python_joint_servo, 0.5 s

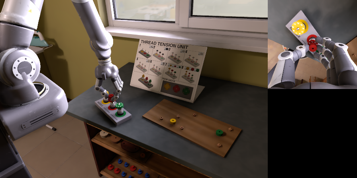R joints -14 29 -3 134 1 19 49, 427 74 864, 0 0 -100, 68 -73 0, 21, tips 0 -22 175, 30 17 176, 0 23 179, -30 16 176. Torso joints 800. Camera -31 -678 1406, 54 66 -51, 74 -67 -9
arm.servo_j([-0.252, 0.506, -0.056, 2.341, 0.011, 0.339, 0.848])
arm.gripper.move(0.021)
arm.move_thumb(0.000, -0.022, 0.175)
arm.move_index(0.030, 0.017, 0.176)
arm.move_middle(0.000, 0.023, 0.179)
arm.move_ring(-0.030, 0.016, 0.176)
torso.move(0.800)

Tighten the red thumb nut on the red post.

arm.servo_j([-0.498, 0.533, -0.320, 2.335, 0.408, 0.386, 1.646])
arm.gripper.move(0.006)
arm.move_thumb(0.000, -0.014, 0.172)
arm.move_index(0.030, 0.018, 0.176)
arm.move_middle(0.000, 0.014, 0.176)
